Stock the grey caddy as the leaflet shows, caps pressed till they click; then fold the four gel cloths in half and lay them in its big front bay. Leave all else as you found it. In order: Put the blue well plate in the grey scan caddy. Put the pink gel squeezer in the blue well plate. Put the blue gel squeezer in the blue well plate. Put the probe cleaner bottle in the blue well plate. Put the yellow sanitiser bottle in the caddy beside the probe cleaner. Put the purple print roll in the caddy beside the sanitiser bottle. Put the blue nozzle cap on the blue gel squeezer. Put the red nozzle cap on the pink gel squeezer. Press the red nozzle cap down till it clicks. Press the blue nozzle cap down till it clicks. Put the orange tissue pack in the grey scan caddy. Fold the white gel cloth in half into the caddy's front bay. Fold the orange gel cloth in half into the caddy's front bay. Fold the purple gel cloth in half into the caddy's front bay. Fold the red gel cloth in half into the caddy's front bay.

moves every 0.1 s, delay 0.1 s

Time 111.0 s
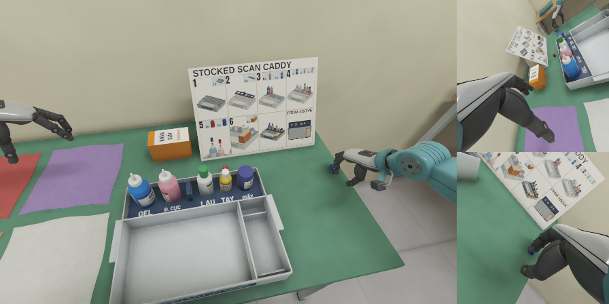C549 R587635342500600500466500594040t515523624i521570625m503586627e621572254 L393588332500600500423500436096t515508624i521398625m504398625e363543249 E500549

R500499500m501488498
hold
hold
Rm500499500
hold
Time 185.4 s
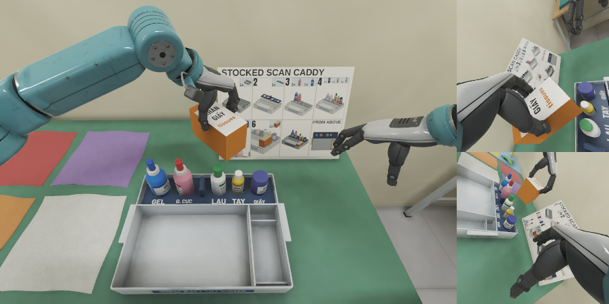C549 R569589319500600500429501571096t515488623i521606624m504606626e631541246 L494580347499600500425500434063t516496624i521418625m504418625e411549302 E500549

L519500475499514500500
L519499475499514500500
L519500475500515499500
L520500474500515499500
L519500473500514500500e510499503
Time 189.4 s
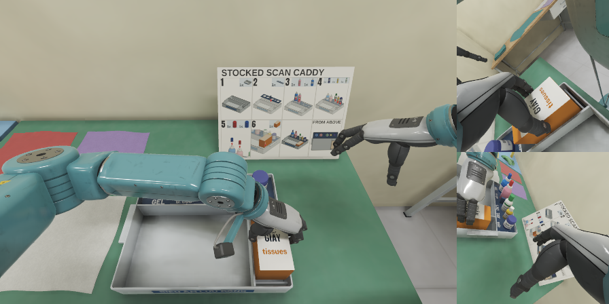C549 R569589319500600500429501571096t515488623i521606624m504606626e631541246 L522616290500600500400500500063t516496624i521418625m504418625e427572299 E500549

L500505500
L500505500
L500506500
L500506500
L500505500
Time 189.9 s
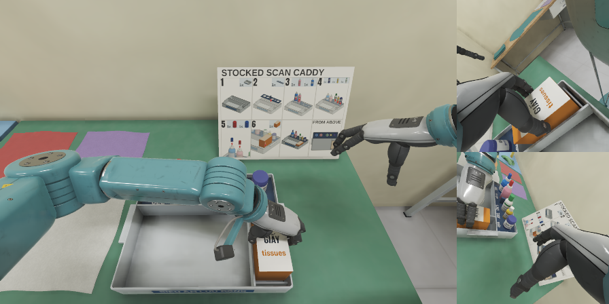C549 R569589319500600500429501571096t515488623i521606624m504606626e631541246 L522619290500600500400500500063t516496624i521418625m504418625e426574298 E500549

L500505500
L500505500
L500505500
L500506500
L500506500
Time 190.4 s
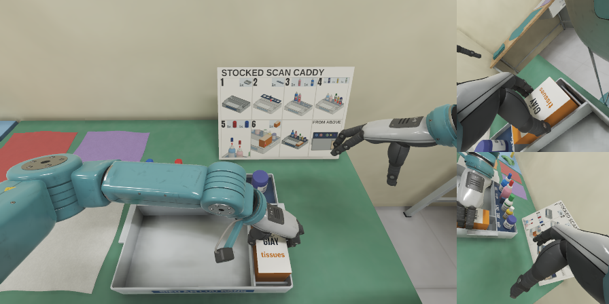C549 R569589319500600500429501571096t515488623i521606624m504606626e631541246 L522622290500600500400500500063t516496624i521418625m504418625e426575297 E500549

L500505500
L500505500
L500506500
L500506500
L500504500
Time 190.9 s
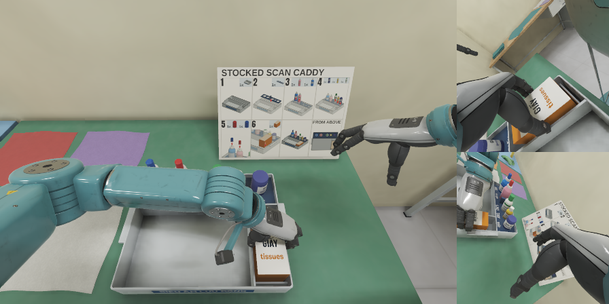C549 R569589319500600500429501571096t515488623i521606624m504606626e631541246 L522625290500600500400500500063t516496624i521419625m504418625e426576296 E500549

L500499500
hold
L500500500
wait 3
Lt500495501i499503500m500502500
Lt500499500i500501500m500501500
Lt500501500i500499500m500499500
Lt500501500i500498500m500498500
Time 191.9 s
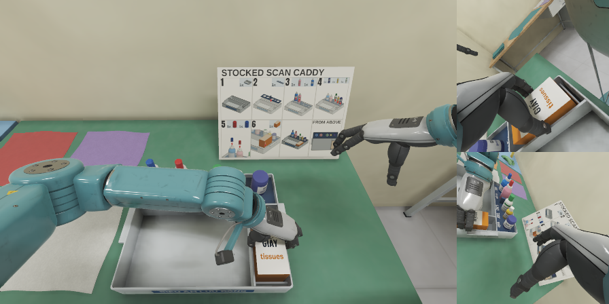C549 R569589319500600500429501571096t515488623i521606624m504606626e631541246 L522625290500600500400500500065t515498624i521418625m504418625e426576296 E500549

Lt500502500i500498500m500497500
Lt500502500i500497500m500497500
Lt500507500i500489500m500489500
Lt500509500i500486500m500486500
Lt500506500i500489500
Lt500501500
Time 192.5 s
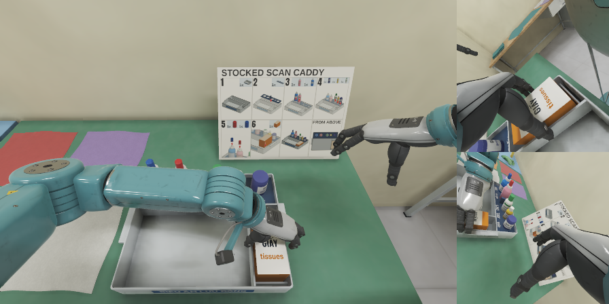C549 R569589319500600500429501571096t515488623i521606624m504606626e631541246 L522625290500600500400500500089t515507624i521404626m504404626e426576296 E500549

Lt500498500i500498500
Lt500498500
hold
hold
L500493500
L500485500
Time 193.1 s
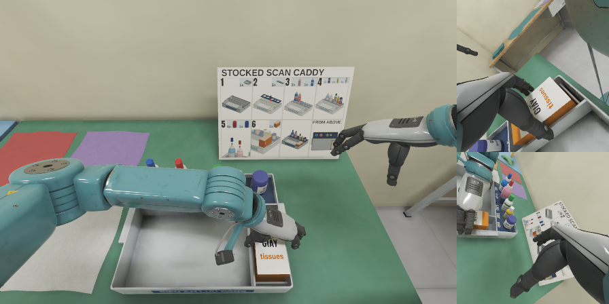C549 R569589319500600500429501571096t515488623i521606624m504606626e631541246 L522625290500600500400500500090t515506624i521400626m504401625e426576296 E500549

L500478500
L500475500
L500475500
L500475500
L500480500
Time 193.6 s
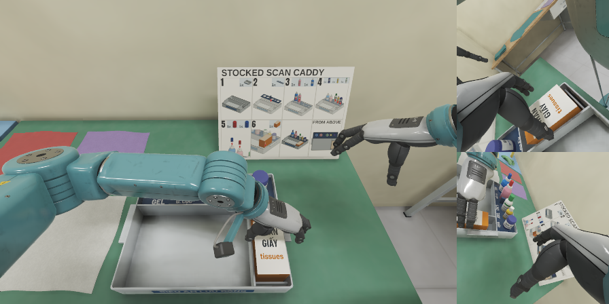C549 R569589319500600500429501571096t515488623i521606624m504606626e631541246 L522614290500600500400500500090t515506624i521400626m504401625e427571299 E500549

L500485500
L500492500
hold
hold
hold
B496504500
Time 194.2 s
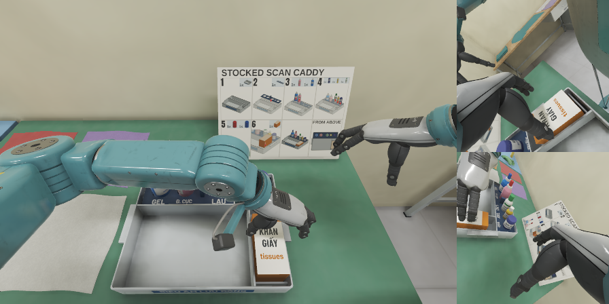C549 R569589319500600500429501571096t515488623i521606624m504606626e631541246 L522607290500600500400500500090t515506624i521400626m504401625e427568301 E500549

B489512500
B482520500
B475528500
B469534501
B464540501
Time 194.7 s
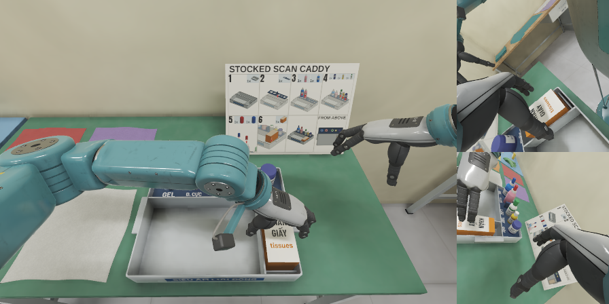C549 R569589319500600500429501571096t515488623i521606624m504606626e631541246 L522607290500600500400500500090t515506624i521400626m504401625e427568300 E500549

B460544500
B457547500
B456548500
B457547500
L500500500 B458546501
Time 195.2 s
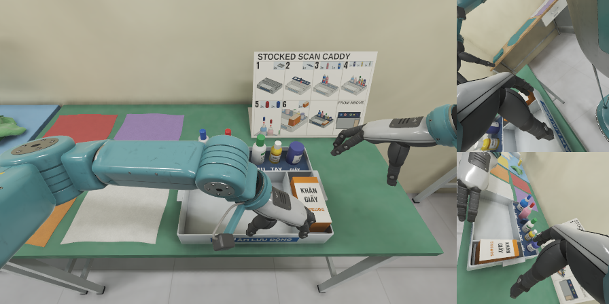C549 R569589319500600500429501571096t515488623i521606624m504606626e631541247 L522607290500600500400500500090t515506624i521400626m504401625e427568301 E500549

B461543501
B465539500
B470533500
B476526500
B482519500
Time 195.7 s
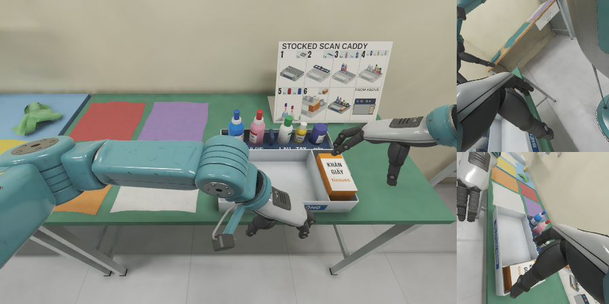C548 R570589319501600500429501571096t515488623i521606624m504606626e632541247 L522607290500600500400500500090t515506624i521400626m504401625e428568301 E500549

B489511500
hold
hold
hold
hold
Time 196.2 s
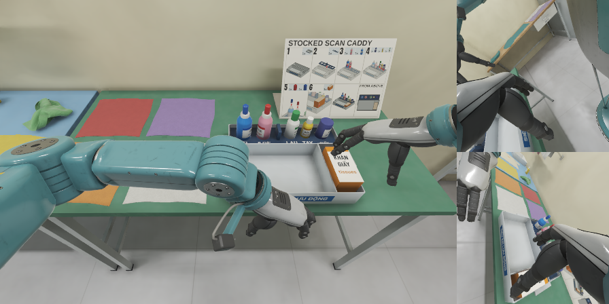C549 R569589319501600500429501571096t515488623i521606624m504606626e631541246 L522607290500600500400500500090t515506624i521400626m504401625e427568301 E500549

hold
hold
hold
R491500504500503500500t500501501i500499501m500498500 L490499504500496500500t500499500
R481501507500506500500t500504501i500497501m500497500 L479498508500492500500t500498500i500502500m500502500
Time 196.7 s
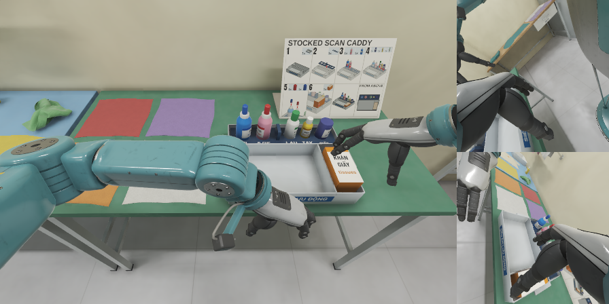C549 R569589319500600500430501571096t515488623i521606624m504606626e631541248 L522607290500600500400500500090t515506624i521400626m504401625e425568300 E500549

R471501512500508500500t500505502i500498501m500499500 L467498513500487500500t500497501m500501500
R464502515500510500500t500513503i500492502m500495500 L460497516500484500500t500493501i500504501m500502500
R461502516500512500500t500503501i500496501m500496500 L456497517500483500500t499500500i500501500m501500500
R461502515501512500500t500502500m500496500 L456497517500483500500t500498500i500501500m500501500
R461501515501512501500i500504498m500496500 L456497517500483500500t500502499i500499499m500502500
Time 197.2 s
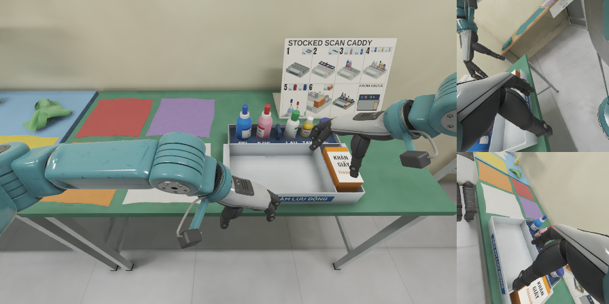C549 R554590325501600499441501581086t516497626i521596627m504601626e626543262 L505606297500600500403500477082t515501625i521404626m504403625e410568296 E500549

R461502515500512501500i500501498m500496500e473503540 L456496517500483500500t500498499i500503499m500504500
R461502516500512500500t499501499i500498498m500496500 L456497517500483501500t500499500i500501500m500501500
R461502516501512500500t499502499i500495498m500496499 L456497518500483501500t500494501i500504501m500503500
R462503516501511500500t500503499i500499499m500496499 L457497518500483500500t500499500i500501500m500500499
R462504515500511500500t500504500i500496500m500495500 L457496517500483500500t500496500i500504500m500501500
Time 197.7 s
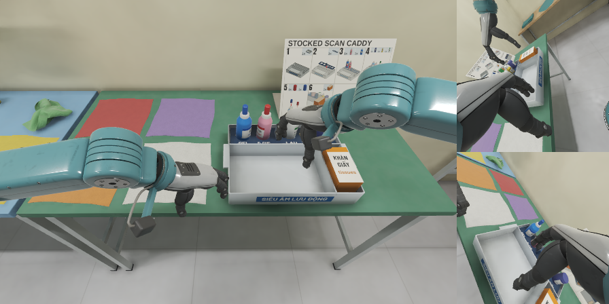C549 R534591334500600500460500592081t515498625i521593625m504595625e611546283 L482604307500600500415500447079t515499625i521406626m504405625e389564284 E500549

R462506515500510500500t500506500m500495500 L457497518500483500500t500502499i500499499m500502500
R462507515501510500500t500507501i500495501m500498501e459503526 L457498518500483500500t500501500i500499500m500501501
R462510515501509500500t501518500i500489500m500494500 L459499521500483500500t500498500i500502500m500502500e481487479
R462511515500508501500t500503500i500497500m500496500 L462501524500482501500t500498500i500503500m500502500e486488484
R464513514500507501500t500504500i500498500 L465503528500482501500t500497500i500504500m500505500
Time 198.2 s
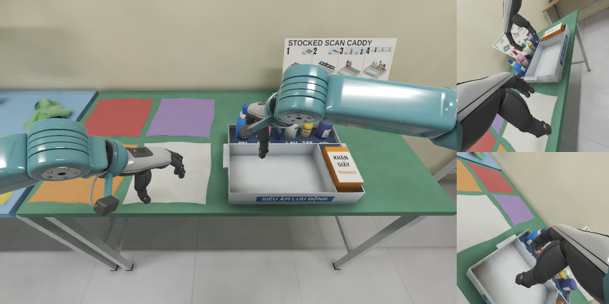C549 R514595342500600500478500598063t515509625i521585626m504589625e590548298 L459603317501600500435500424075t515498625i521408625m504408626e375558271 E500549

R464515514501507500500t499497500i500502500m500498500 L468506531500483500500t500499500i500501500m500501500
R464516514501507500500 L470508534500483500500t500495500i500504500m500502500
R464515514500506500500t500500499i500499499m500498500 L471509536501483500500t500497500i500505500m500504500
R465517514500506500500t500502500i500499500m500499500 L472509537501483500500t500497500m500505500
R466519514501506500500t501510500i500494500m500497500 L473510537500483501500i500501500m500501500
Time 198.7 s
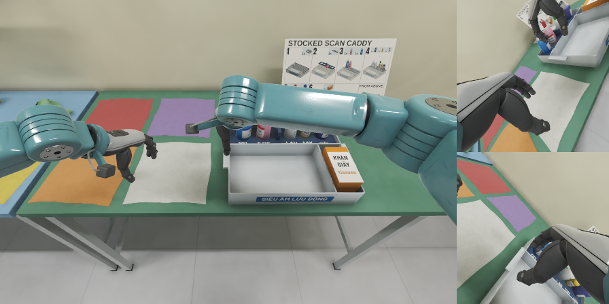C549 R494603350500600499491501600059t515510625i521584625m504585625e567553304 L442606334501600500463500407065t516493625i521414625m504412625e374557268 E500549

R468522513501506501500t500501500i500499500m500499500 L473512538500483501500t500494500i500504500m500501500
R473527511501505501500t500506500i500495500m500497500e463510496 L473515537501483500500t500497500m500505500
R481534509501503500500t500497500i501500500 L476524533501485500500t500497500m500505500
R489538506501502500500t500498500 L481533527500488500500t500497500i500502500m500502500
R496536504 L490537517500493501500t500499500i500501500m500502500e511513508
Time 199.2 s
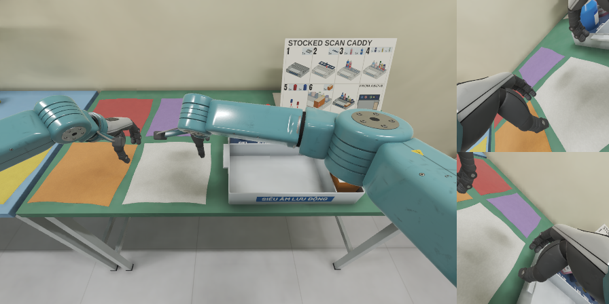C549 R479616356500600500500500600049t515516625i521579626m504581625e547559303 L428614353501600500493500400055t516489625i521419625m504418626e378561273 E500549

R499530503i500501500 L497536507t500499500i500502500e508512504
R500522501 L501527502501500500500i501500500m500501500e506510501
R500515500 L501519501i500499500
R501507500 L501510500i500499500
hold
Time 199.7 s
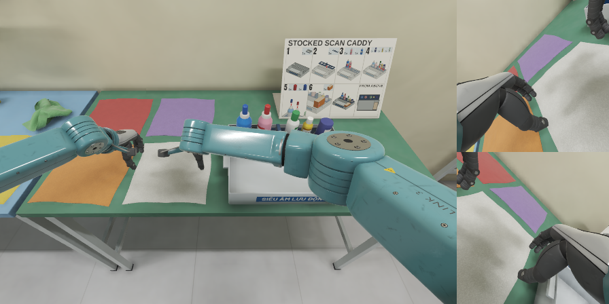C549 R478630357500600500501500600052t515513625i521580626m504581625e542566299 L426630358500600500499500400052t516487625i521420625m504420626e383567276 E500549

R500500501
hold
hold
R500504499 L500504500
R500509499 L501508499
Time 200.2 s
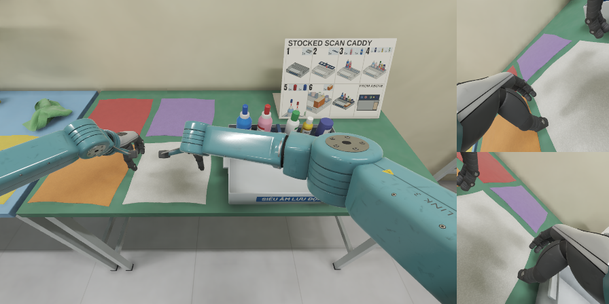C549 R478631358500600500501500600052t515513625i521580626m504581625e542566299 L426631358500600500499500400053t516487625i521419625m504420626e383568276 E500549

R500512499499500500500 L501512499
R499513499 L501514499
R499514499 L501514500
R500514499 L502514499
R500512499 L501511500
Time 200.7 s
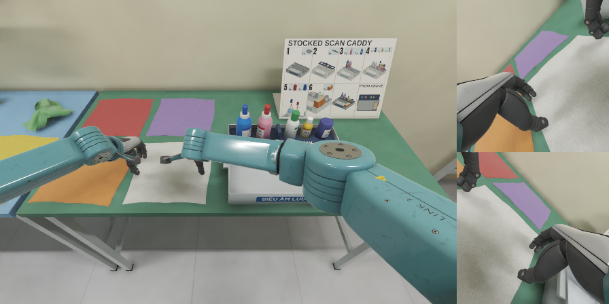C549 R478637357500600499501501600052t515513625i521580626m504581625e540569298 L426637358500600500499500400053t516487625i521419625m504420626e384570275 E500549

R500508500e498509496 L500508500501500501500
R500504500 L500504500
L500502500500500500500
hold
R500500500
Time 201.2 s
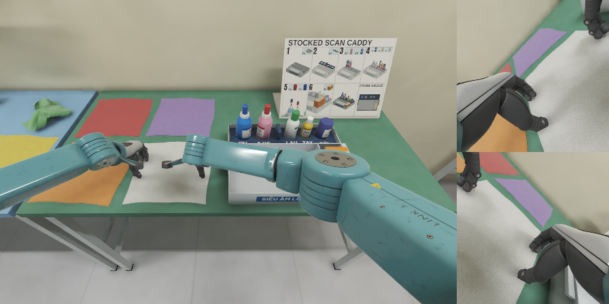C549 R478640357500600499501501600052t515513625i521580626m504581625e539572296 L426640358500600500499500400053t516487625i521419625m504420626e385572275 E500549

hold
R500501500
R500502500 L500502500
R500503500 L500503500
R500504500 L500504499
R500504500 L500504500
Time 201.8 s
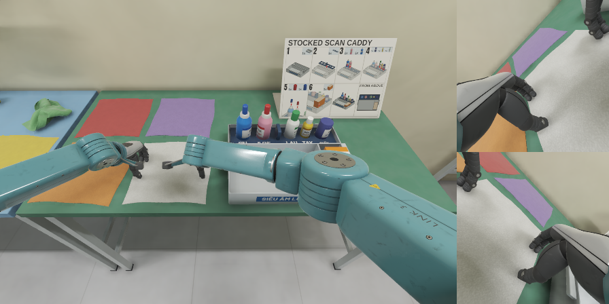C549 R478641357500600500501500600052t515513625i521580626m504581625e538572296 L426641358500600500499500400053t516487625i521419625m504420625e385572275 E500549

R500504500 L500505500
R500505500
hold
R500504499t500504500i500498500m500499500 L500504499t500499500i500501500
Rt501512498i500492499m500496499 Lt500490499i500506500m500503500
Rt501521497i499487498m500493499 Lt501481497i500512499m500506499
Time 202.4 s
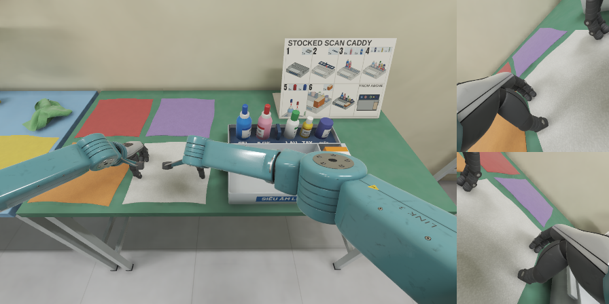C548 R478641357500600500501500600051t515514625i521580625m504581625e538573296 L426641358500600500499500400052t515487625i521420625m504420625e385573276 E500549

Rt502522496i499486498m500492499 Lt502475495i500515497m500509498
Rt502520496i500486498m500491499 Lt502476495i499516497m500511498
Rt501509498i500492499m500492500 L500504499t500490498i499510498m500508499
Rt498483504i501510502m500502502 Lt498518504i500490502m500496502
R500500500500500500500t498480504i500515502m500506502 L500500500500500500500i501485503m500492503
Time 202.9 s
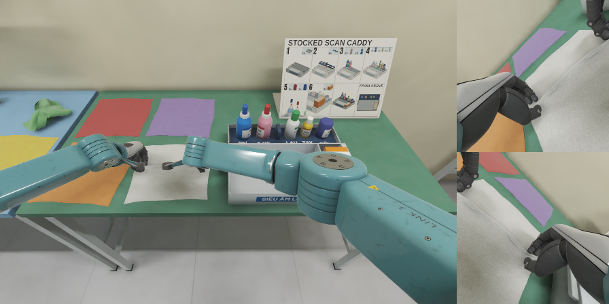C549 R478642357500600500501500600015t517538621i521564624m504571624e538573295 L426641358500600501499501400013t517461620i520436623m504431623e386573275 E500549

Ri500515502m500506502 Li501484503m500492503
Rt500491500i500510500m500505501 Lt500510501i501489501m500494502
Rt500493500i500502500 Lt500507500m500495501
Rm500504501 Lt500506500
Rt500496501i500496500 Li500501499
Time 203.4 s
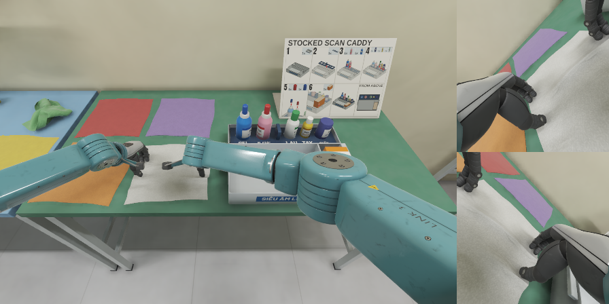C548 R478641357500600500501500600045t515517624i521580626m504575625e538573296 L426641358500600501499501400046t515482624i522419626m504425626e385573276 E500549

Ri500496500m500504501 Li500504499
Rt500499501i500496500 Li500505499
R500503500 L500503500
Lt501501500i500502500m500495500
L500504500
hold
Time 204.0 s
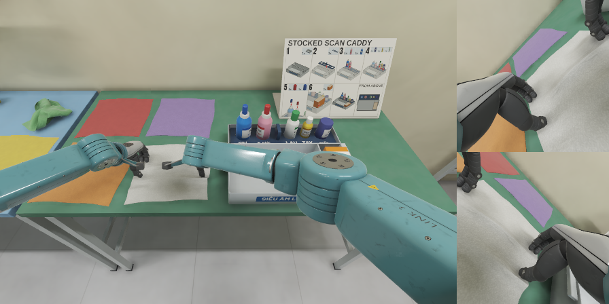C548 R477641357500600500501500600044t515517625i521575626m504576625e538572296 L426641358500600501499501400045t515484624i522423625m504424625e386573276 E500549

Rt500500499 Lt501500501m500498501
Lt501499501
Lm500499501
hold
Rt500501500m501502501 Lt501499500m499500500
Lt501498500
Lm500501500
Rt500502501m500501501 L499504500
Lt502497500
Lm500502500
Rt499502500
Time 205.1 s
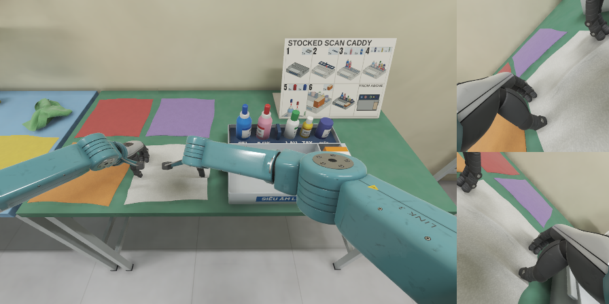C548 R477641357500600500501500600044t515517625i521575626m504576626e538573296 L426641358500600501499501400046t515484625i522424625m504423626e386573276 E500549

Lt502496499
Rt499503499 Lm500502500
Lt502495499
Lm500503500
Rm500501500
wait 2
Rt501500500m501500500 L499505499t500498500
Rm500499500
Lm501503499
R500503500t501499500 L500504499
Lt500498501
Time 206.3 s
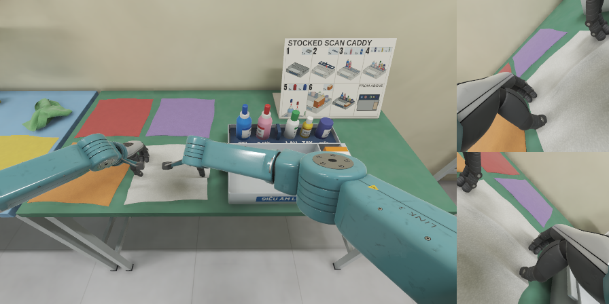C548 R477641357500600500501500600041t515519624i521575626m504576625e538573296 L426641358500600501499501400042t516481624i522424625m504425625e386573276 E500549

R500504500 Lt499499501m500501500
Lm499499501
Rt501499501i500501500 Lt500501500m499498500
R500503500 Lm500498500
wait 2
Lt500501500
Rt502498500 Lt500502500
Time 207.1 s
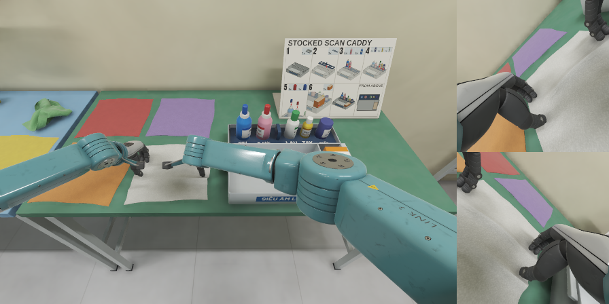C548 R478641357500600500501500600042t515519624i521576626m504576625e538572296 L427641358500600501499501400042t515481624i522424625m504425625e386573276 E500549

R500503499
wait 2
Lt500502501
Rm500500501
Lt500503501m499499501
R500504500t502497500
L499504499t500503500
R500503499m500501500
hold
Lt500504500m501500500
hold
R500504499t500499501
hold
R500503499 L499505499
hold
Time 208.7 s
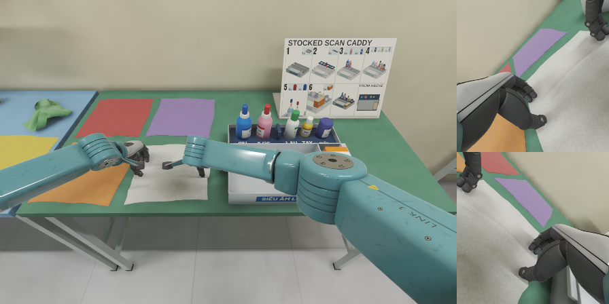C548 R477641357500600500501500600043t516518625i521576626m504576625e538573296 L426641359500600501499501400042t515482624i522424625m505424625e386573276 E500549

hold
hold
L499504498
Rt500498500 Lm499499499
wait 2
Rt499498499 L499505499
Lm500500501
Lt499504501
L499504498
hold
Rt500500501 Lt499505500
Lm501501500
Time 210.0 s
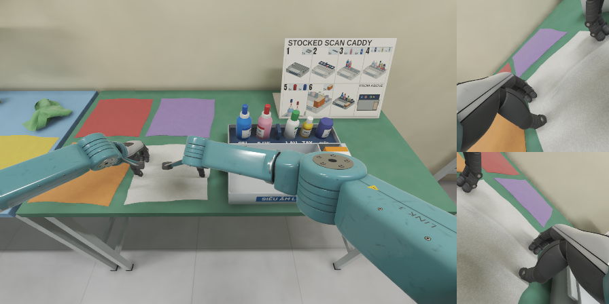C549 R477641357500600501501499600043t515517624i521576625m504576625e538573296 L426641358500600501499501400043t515481624i522424625m504424625e386573276 E500549

L499504499
hold
hold
Rt500501500 L499505498
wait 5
L499504498
hold
Rm499499501 L499505499m499500500
hold
Rm500499500
hold
L499504498
hold
Lt499505501
hold
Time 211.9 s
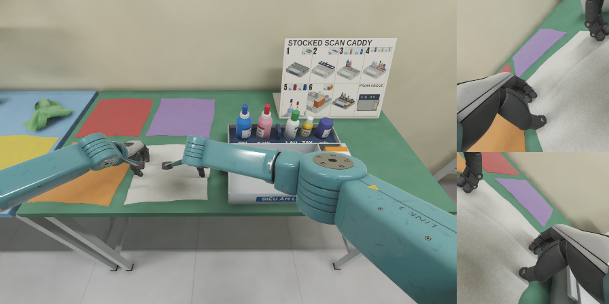C549 R477641357500600500501500600043t515518625i521576626m504576625e538573296 L427641359500600501499501400043t515482625i522424625m504424625e386573276 E500549

L498505498m501500500
hold
Rt500502500
hold
L499505499
Rt500502499
hold
L499504498t499505500
hold
Rm501499500
hold
Rt500500501 L498505498
Lm499500500
hold
Rt500499500m500499500
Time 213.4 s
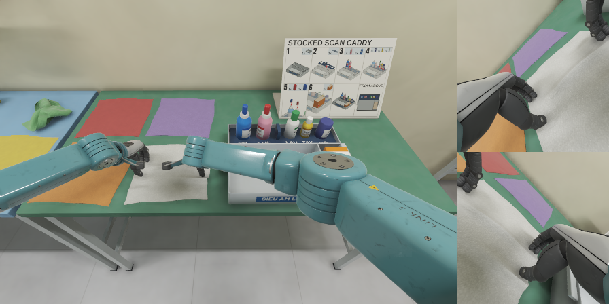C548 R477641357500600500501500600041t515519624i521576625m505576625e538573296 L426641359500600501499501400043t515482624i522424625m504424625e386573276 E500549

R500504500
hold
R500503499t500499500 L499504498
Lm501500500
hold
L499505499
Rt500498501m499500501
hold
L498504498
